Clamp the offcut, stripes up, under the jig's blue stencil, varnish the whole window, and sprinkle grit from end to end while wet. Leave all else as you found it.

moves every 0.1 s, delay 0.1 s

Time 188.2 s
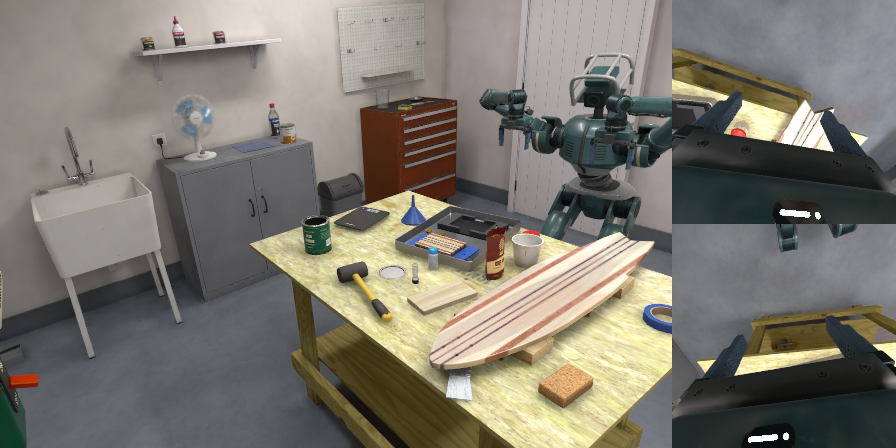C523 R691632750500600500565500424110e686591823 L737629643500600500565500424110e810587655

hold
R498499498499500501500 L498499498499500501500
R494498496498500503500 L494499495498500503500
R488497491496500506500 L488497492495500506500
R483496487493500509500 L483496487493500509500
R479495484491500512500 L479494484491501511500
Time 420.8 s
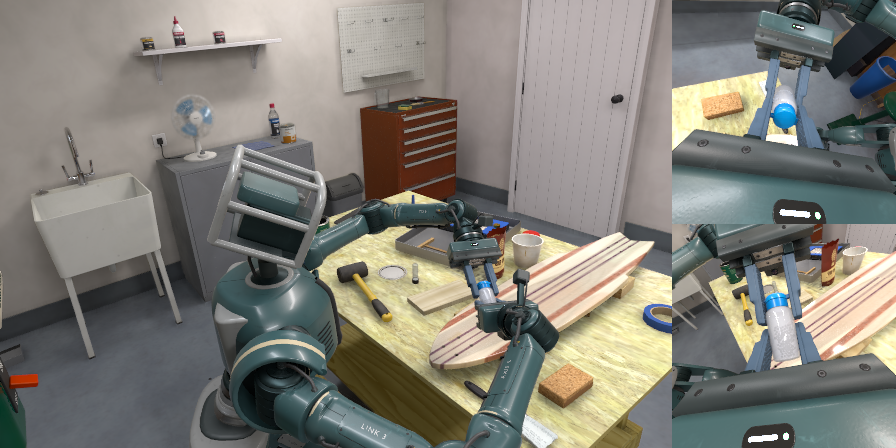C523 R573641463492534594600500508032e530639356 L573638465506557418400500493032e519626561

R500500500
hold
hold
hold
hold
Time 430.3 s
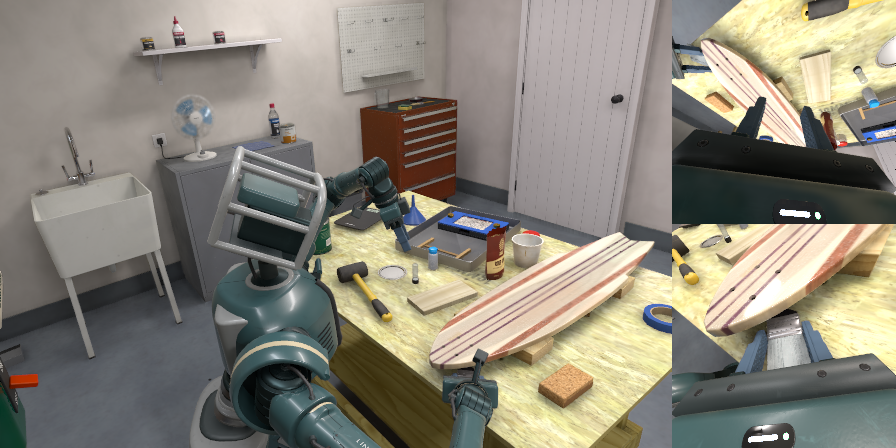C523 R563690460523547585597500474049e522646346 L538631520536593497509499600049e487612582

R492501507500502501500e502501502
R496501504e501504502
Re500502500
R500501500
hold
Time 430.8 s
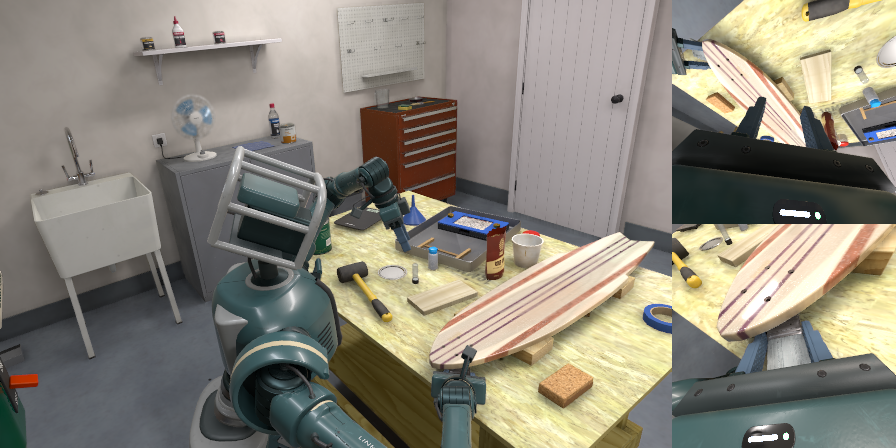C523 R560690462525547585596500471049e523646347 L538631520535594497509500600049e487612582

hold
R500501500500500500517
hold
hold
hold
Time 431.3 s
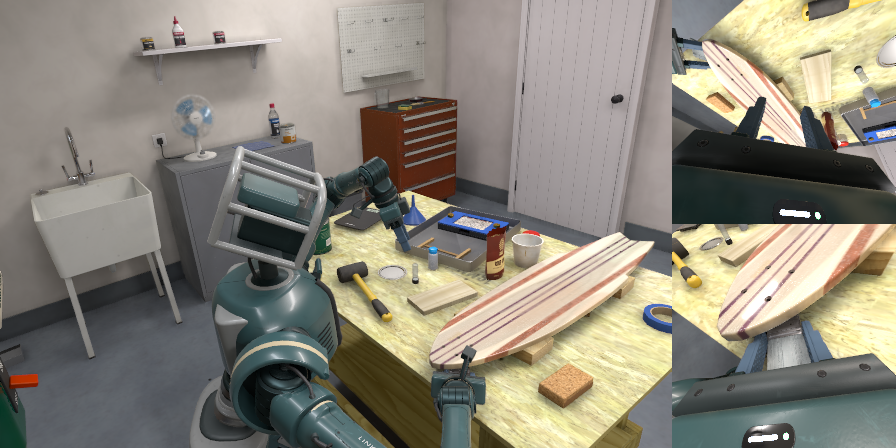C523 R560690463526547585596500471049e523646347 L538631520535594497509500600049e487612582

hold
hold
hold
hold
hold
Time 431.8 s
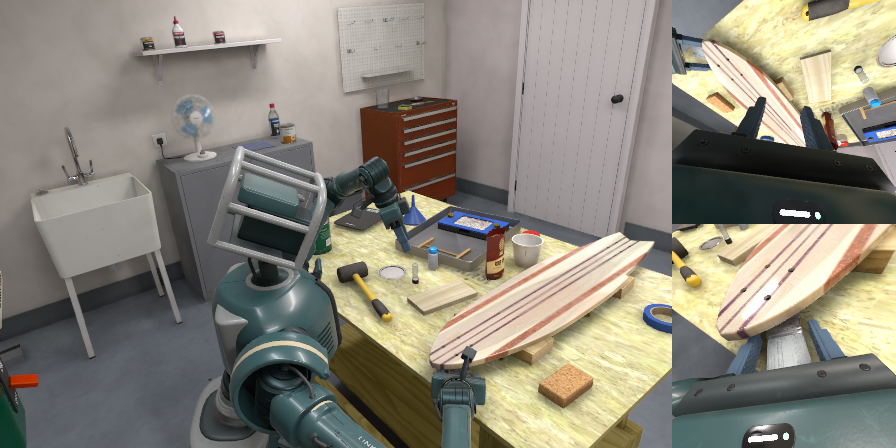C523 R560690462525547584596500471066e523646347 L538631520535594497509500600049e487612582

hold
hold
hold
R499499497
R497496491
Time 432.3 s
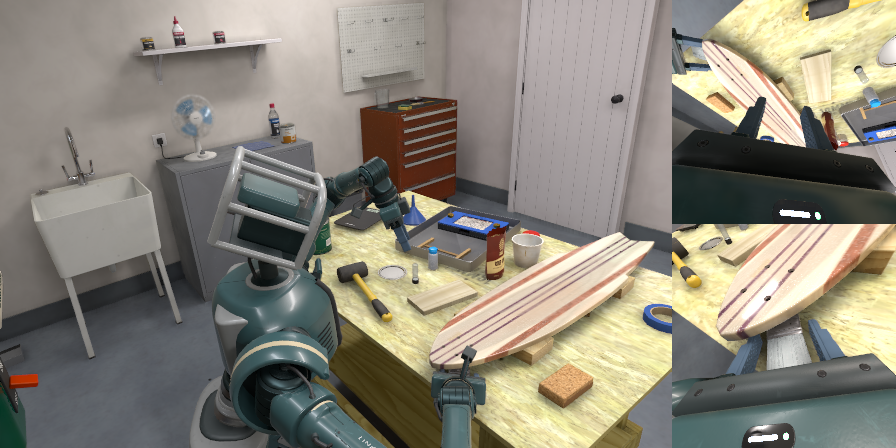C523 R560690462525547585596500471066e523646347 L538631520535594497509500600049e487612582

R495494485
R494493482e488483487
R494490481
R495487483
R496479486
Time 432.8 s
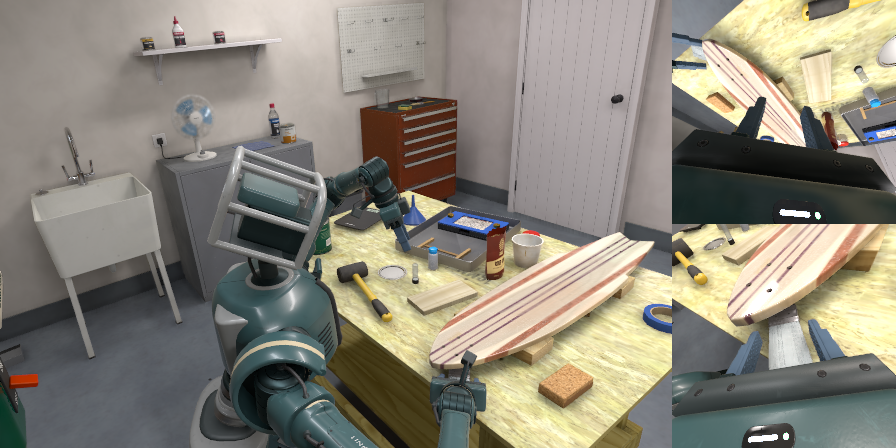C523 R557686453525547585596500471066e516638340 L538631520535594497509500600049e487611582

R497468488499501500500
R497459490
R497454490
R497455490
R497455490
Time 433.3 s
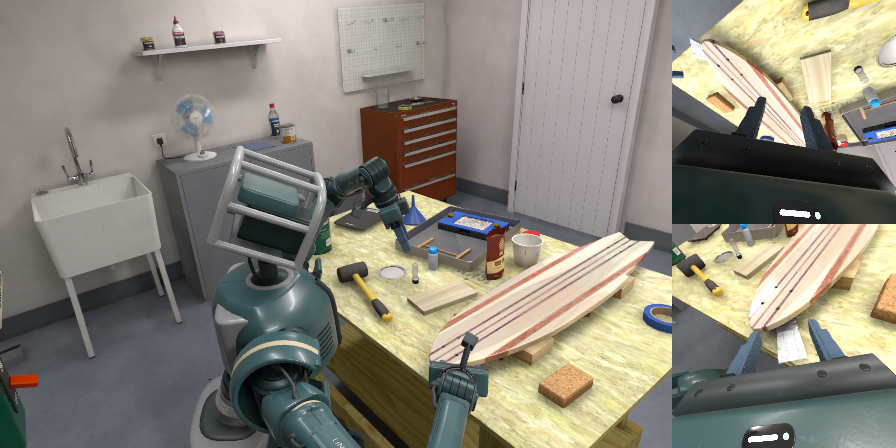C523 R556668448526548584596500470066e509633335 L538631520535594497509500600049e487611582

R498462492
R498473494
R499484497
R500494499
hold
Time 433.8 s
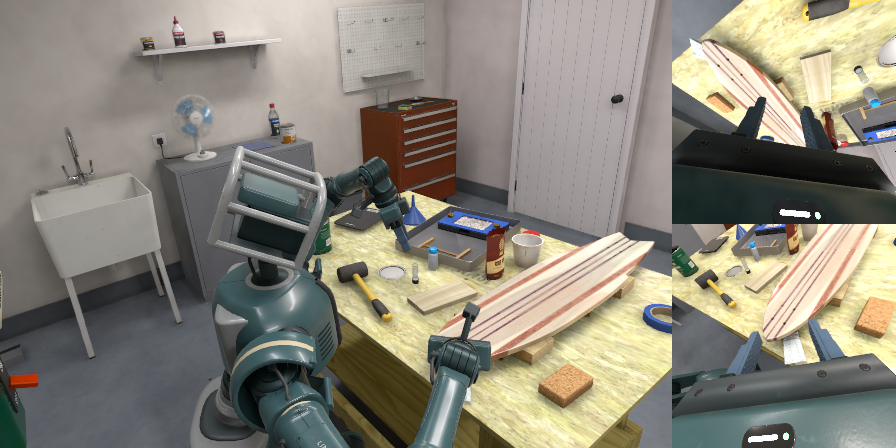C523 R554651444526548584596500471066e504629332 L538631520535594497509500600049e487611582

hold
hold
hold
hold
hold
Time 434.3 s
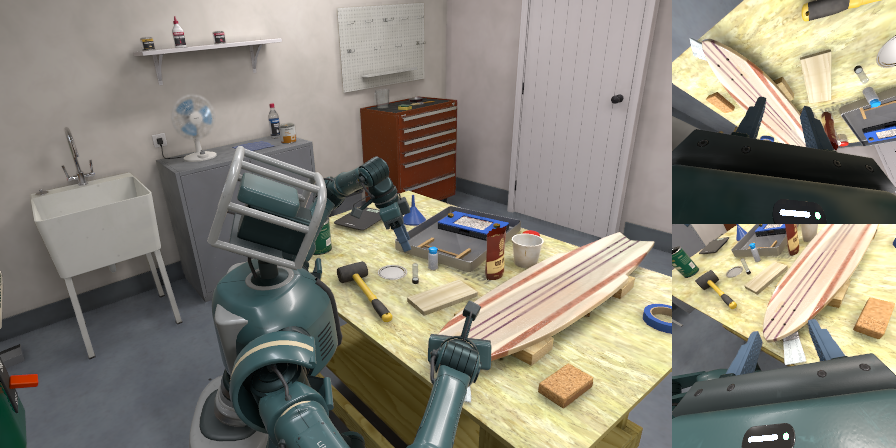C523 R554650444526548584596500471066e504629332 L538631520535594497509500600049e487611582

hold
hold
hold
hold
hold
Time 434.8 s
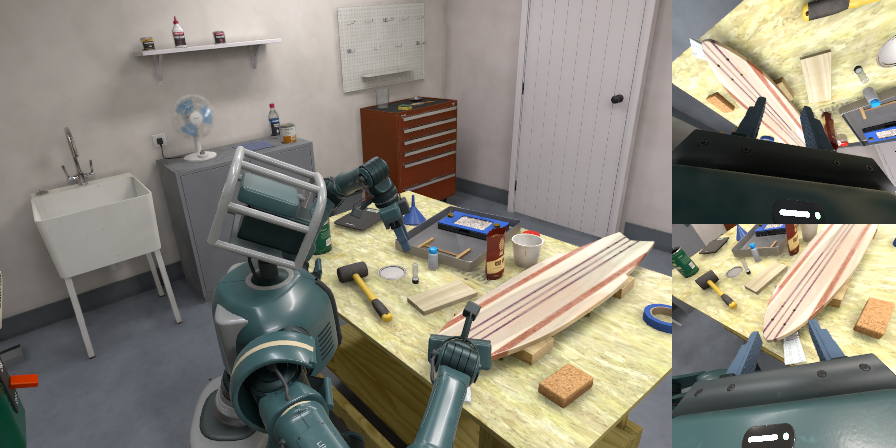C523 R554650444526548584596500471066e504629332 L538631520535594497509500600049e487611582

hold
hold
hold
hold
hold
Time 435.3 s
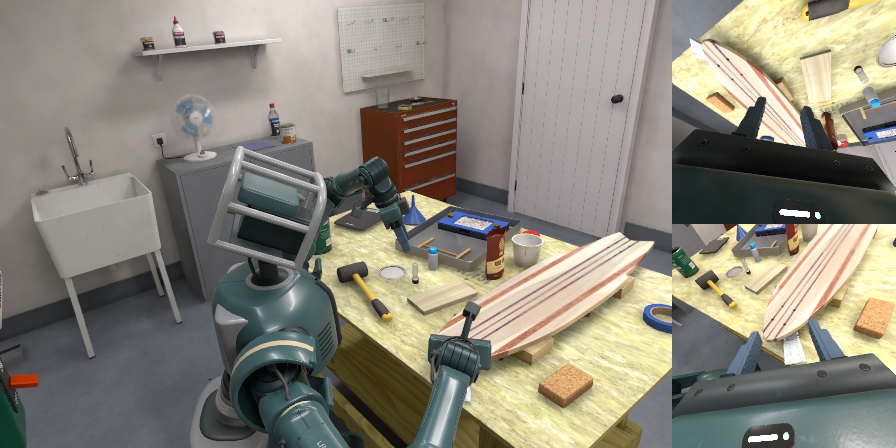C523 R554650444526548584596500471066e504629332 L538631520535594497509500600049e487611582

done
